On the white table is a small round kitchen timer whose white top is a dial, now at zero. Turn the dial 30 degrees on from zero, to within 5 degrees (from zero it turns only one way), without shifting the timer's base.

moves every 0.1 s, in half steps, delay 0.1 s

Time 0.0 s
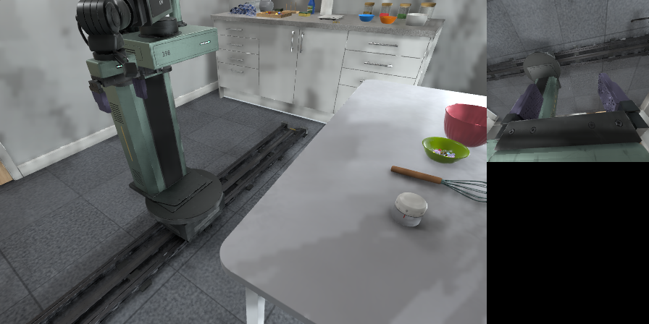C535 R423567407500600500441500419094e422518432

hold
R508500498
R521500494499500498500
R543500490496498495500
R565500486495498491500
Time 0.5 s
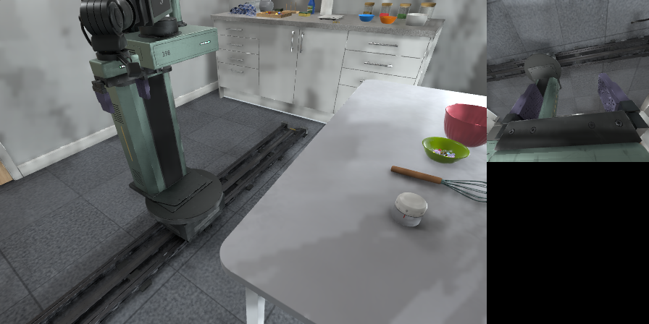C535 R427567406501600499441500419094e424518432

R582498481493498490500
R593498475492498488500
R597498476492498488500
R599498476492496488500
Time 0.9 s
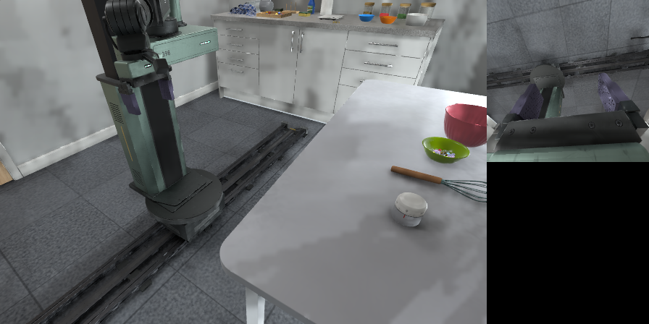C535 R445566402509599494443500418094e435518430

R599496476492496488500
R599496476494498485500
R599494476494498485500
R601494475492496486500
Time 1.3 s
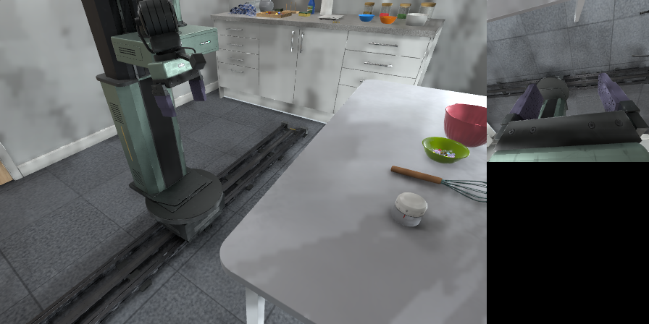C535 R467566396518598490445501417094e449518426

R601494475492496488500
R600492478492498488500
R599492476492498486500
R599490476492496486500
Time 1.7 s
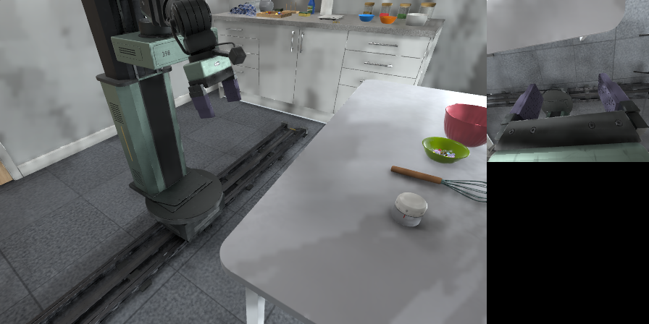C535 R489564391527595484447501415094e464518422

R599490476492496488500
R599490476492498488500
R599490476492498486500
R601490475492496486500
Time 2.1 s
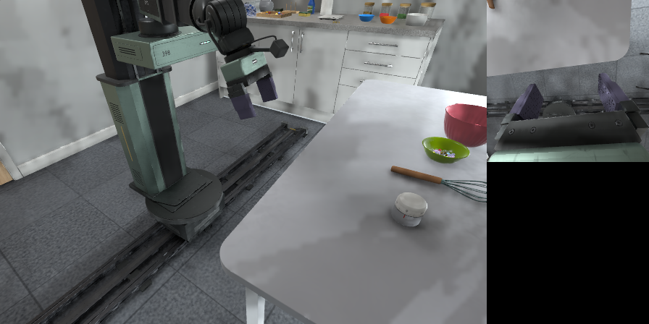C535 R512562386536591480449501414094e480518418

R601488475492496488500
R599486476492498488500
R597486476492498486500
R599486476492498486500
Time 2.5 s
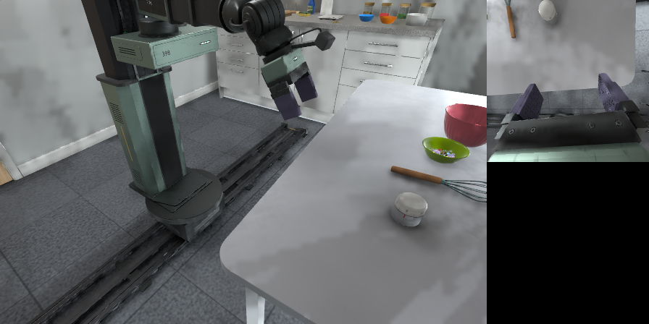C535 R534560381544586476450501413094e496518414

R599486474492496488500
R599486476492496488500
R599486476492498486500
R599484476492498486500
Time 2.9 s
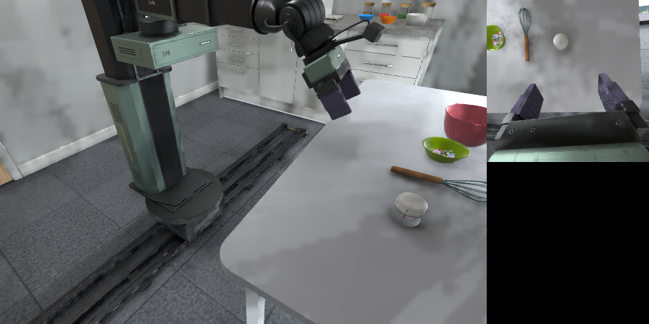C535 R556557375553580472453501412094e512518409

R593484477492498488500
R585484478493498490500
R568486483495498491500
R544490487496498495500
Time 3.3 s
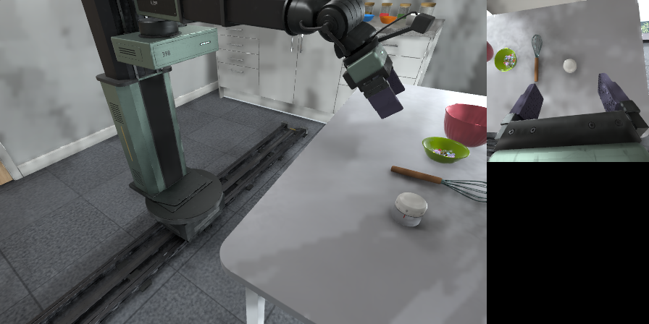C535 R576554371560574469454500411094e528518405

R523494493497498497500
hold
hold
hold
R500502500
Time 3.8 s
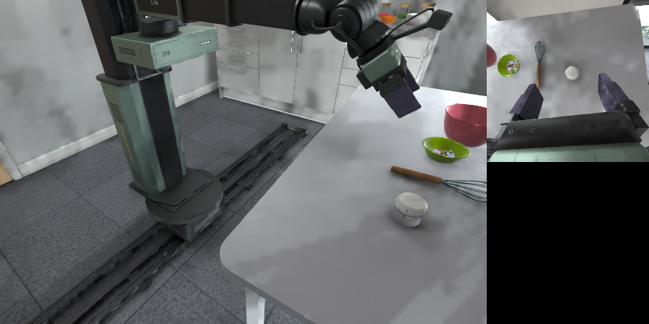C535 R580553369562572468455500411094e533518403

R500510500e500510500
R500520500e500520500
R500530500e500530500
R500538500e500538500
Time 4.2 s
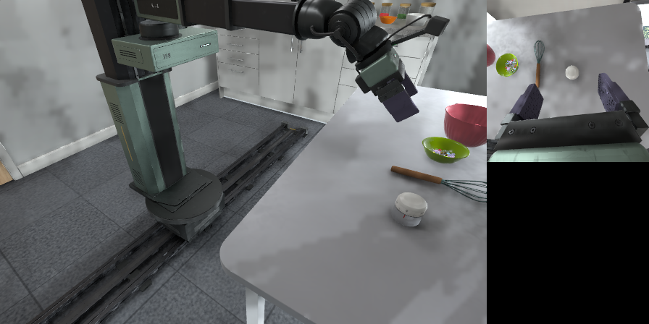C535 R580557369562572468455500411094e533522403

R500548500e501542498
R500554500e505542496
R500556500e505542496
R500552500e502542499
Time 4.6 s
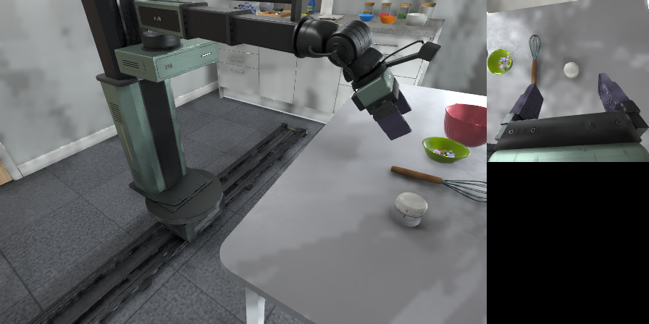C535 R580568369561573469455500411094e534532403

R500552500e502542499
R500550500e500542500
R500550500e500542500
R500550500e500542500
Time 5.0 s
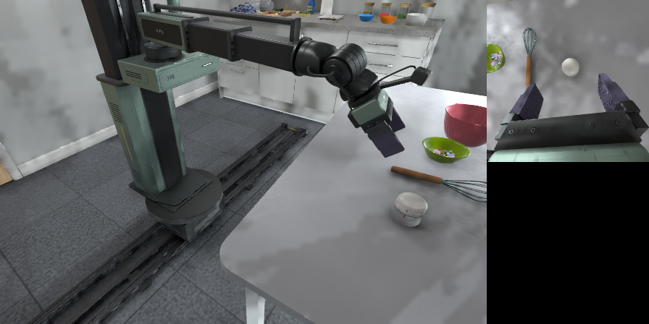C535 R580578369561573469455500411094e534542403

R500552500e502542499
R500552500e502542499
R500550500e500542500
R500550500e500542500
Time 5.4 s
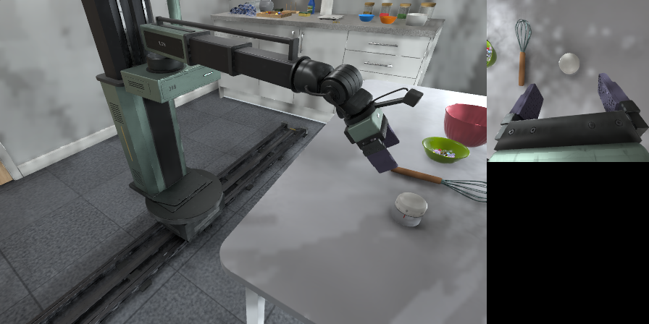C535 R580588369561573469455500411094e534552403

R500552500e502542499
R500552500e502542499
R500550500e500542500
R500552500e500542500
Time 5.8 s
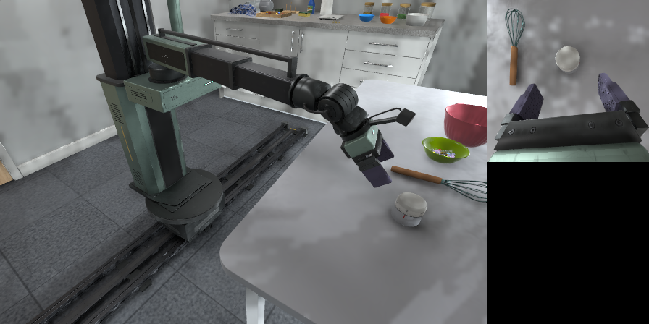C535 R580596369561573469455500411094e534559403

R500550500e500542500
R500550500e500542500
R500548500e500542500
R500540500e496542501
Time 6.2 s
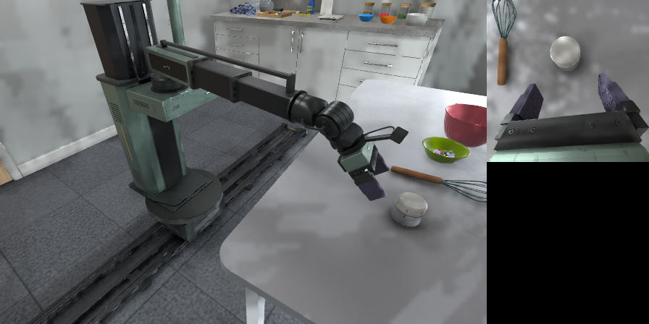C535 R580607369561573469455500411094e534572403

R500528500e496532501
R500514500e498516501
R500504500
hold
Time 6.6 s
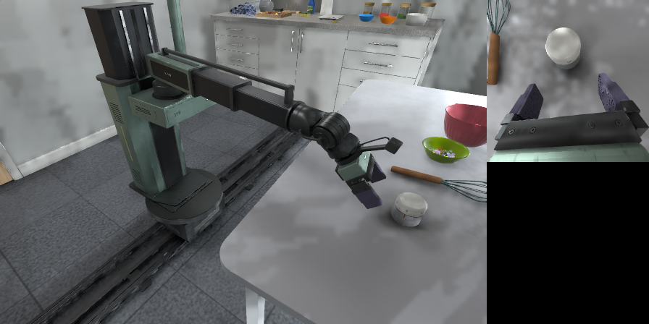C535 R580611369562572468455500411094e533576403

hold
hold
R511500495
R522500490
R536502481
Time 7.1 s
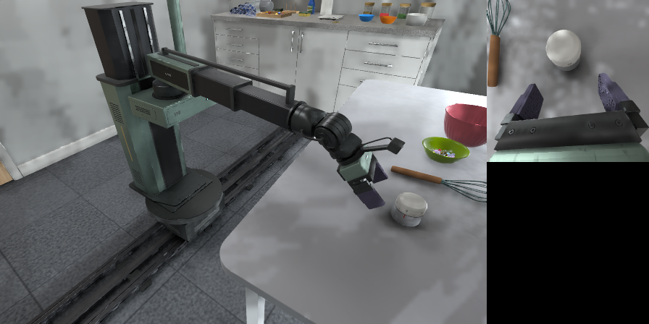C535 R583611368562572469455500411094e535576402

R545500477
R549500474499500498500
R549498474
R545500475
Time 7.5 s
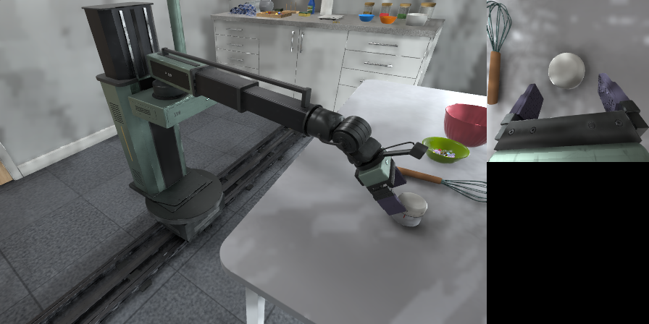C535 R592611363562572468455500411094e543576398

R538498481
R525498486
R517500493
R508500498
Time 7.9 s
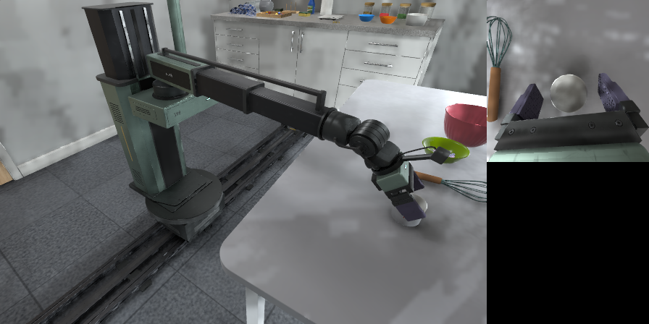C535 R599611359562572468455500411094e552576393

hold
R499498498502502499460
R500500500502502499460
R500500500500500500460
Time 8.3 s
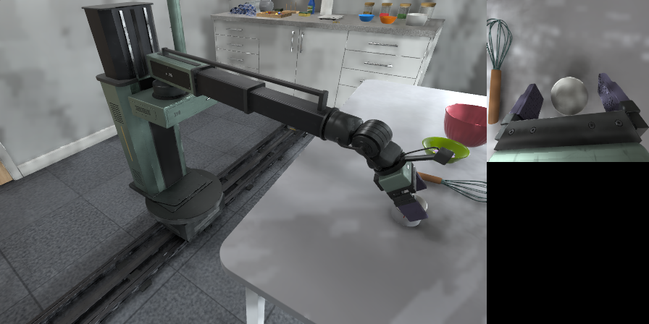C535 R600611359562572468454501411094e552576392

hold
R500500500499500498469
hold
hold
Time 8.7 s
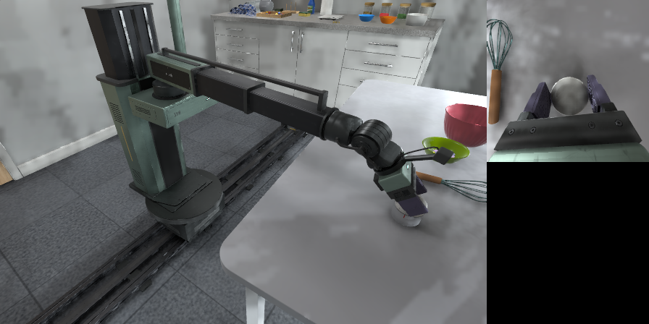C535 R600611359563571468454501411061e552576393

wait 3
R500502500
R500504500
R500506500
hold
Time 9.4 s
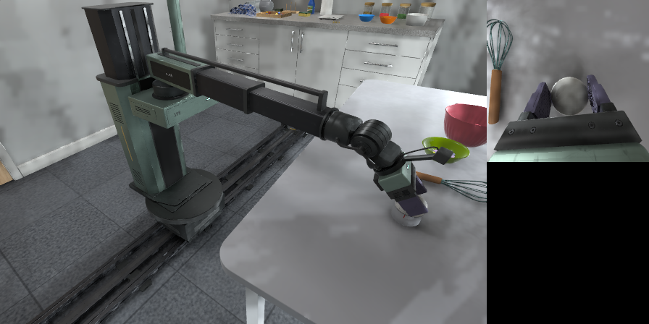C535 R600611359563571468454500411061e552577393

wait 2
R501506498
R501506498501504502500
R501506498501508502500
R501506498501512502500
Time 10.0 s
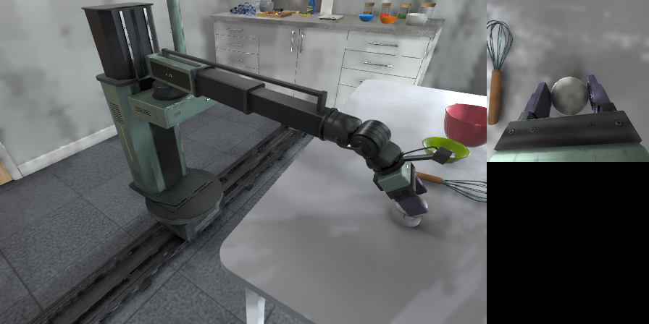C535 R600611359562571466452500412061e552577393

R501506498501514502500
R501504496501516502500
R501504496501516502500
R501506496501518502500
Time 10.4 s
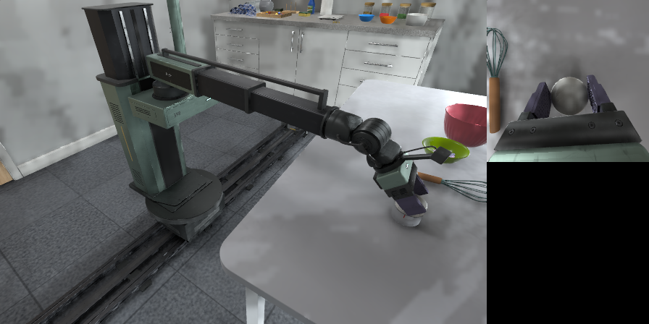C535 R600611359559571461444500417061e553577395

R501506496501520502500
R501504496501520502500
R501504496501520502500
R501504496501520502500
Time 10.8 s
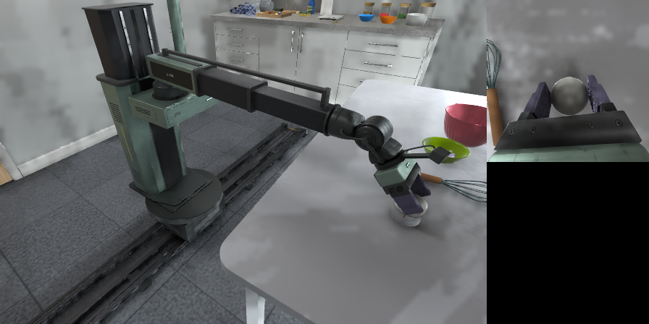C535 R599611358552571452431500427061e556577399

R501504496501518502500
R501504496501518502500
R501504496502518501500
R501504498502516501500
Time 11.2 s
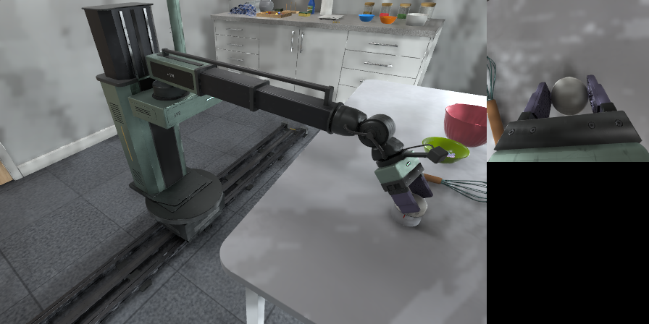C535 R599611358544571445422500438061e559577402

R501504498501516502500
R501504498501514502500
R501504498501510502500
hold
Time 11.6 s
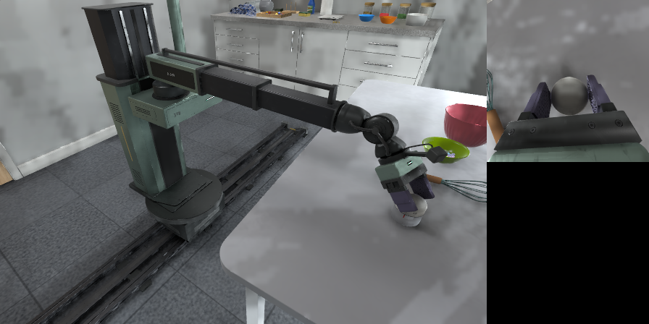C535 R598611358538571441416500446061e562577403

R501504498
hold
hold
R502502499500500500500
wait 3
R502502499500500500514
hold
hold
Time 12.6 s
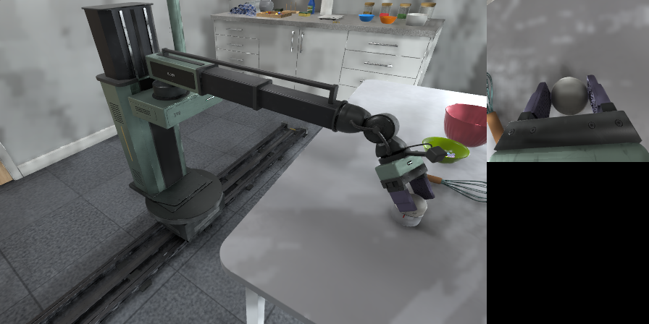C535 R598611358537571440415500447061e562577404

hold
hold
hold
R497500503500500500519
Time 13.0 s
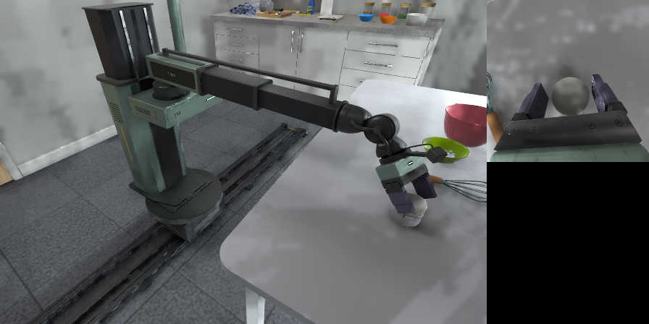C535 R599611358537571440415500447075e562577404

R491500511
R484500525500502500500
R475498543498502501500
R465494558496500499500
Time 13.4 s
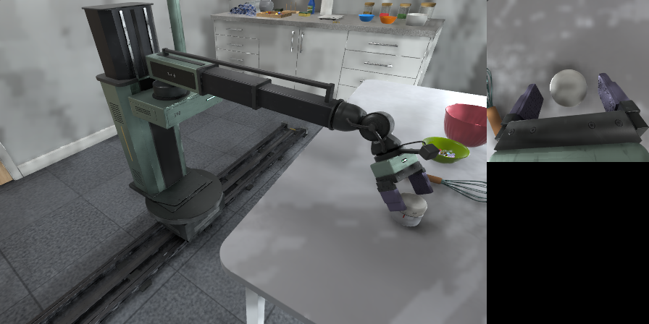C535 R596611362537571440415500448094e560577406

R458494570495500497500
R455494575497500497500
R455494575497500497500
R459494566495500497500
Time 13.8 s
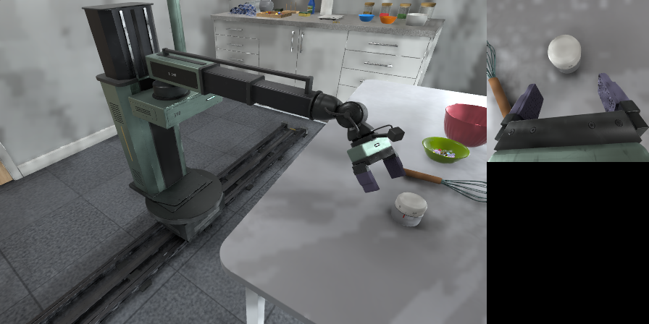C535 R587610378538568437415500448094e550577422

R471496550
R482498530
hold
R499500502500500500500
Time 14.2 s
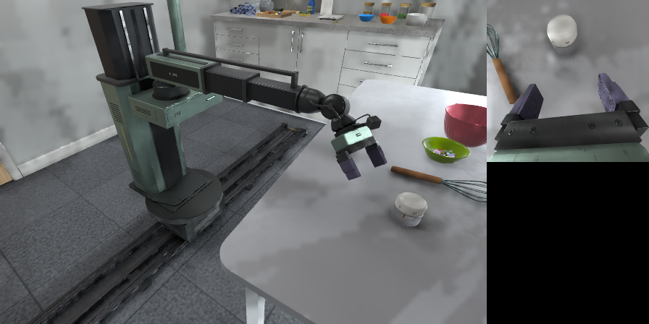C535 R581609387539566436415500448094e542577433

hold
hold
hold
hold
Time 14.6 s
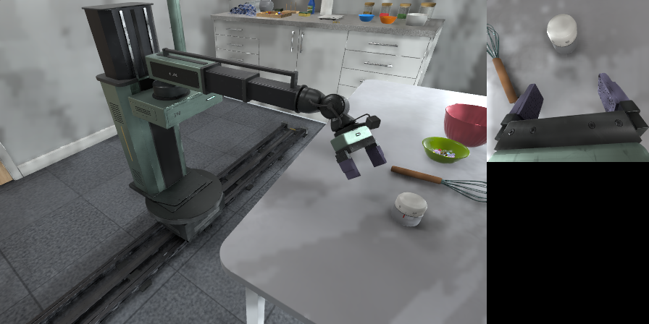C535 R581609387539566436415500448094e542577434

hold
hold
hold
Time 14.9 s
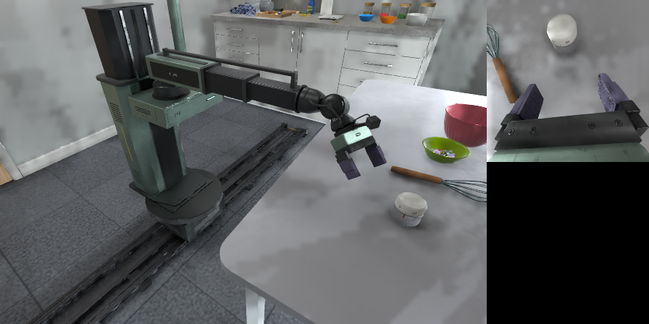C535 R581609387539566436415500448094e542577434

hold
hold
hold
hold
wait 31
done
